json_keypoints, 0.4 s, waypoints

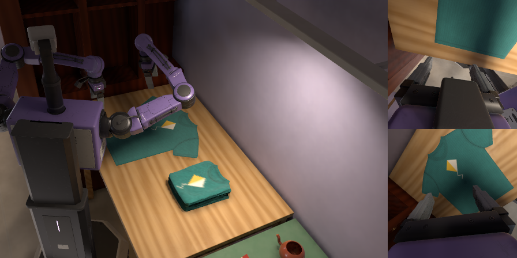R 452 -342 1069, 4 -20 -98, -99 11 -6, 94. L 383 -78 968, 0 0 -100, -86 -51 0, 94. Base. Camera -1154 -468 2119, 77 -5 -64, 0 -100 8
{"right": {"points": [447.2, -318.3, 1186.3, 508.6, -348.7, 1072.5, 395.5, -335.9, 1065.2]}, "left": {"points": [382.5, -78.1, 1087.5, 333.7, -106.9, 967.4, 432.1, -49.3, 967.7]}, "base": [0.0, 0.0, 0.000]}

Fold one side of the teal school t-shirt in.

{"right": {"points": [445.8, -320.1, 1185.8, 507.2, -350.4, 1072.0, 394.2, -337.6, 1064.7]}, "left": {"points": [382.7, -79.2, 1087.4, 333.6, -107.7, 967.3, 432.5, -50.9, 967.5]}, "base": [0.0, 0.0, 0.030]}
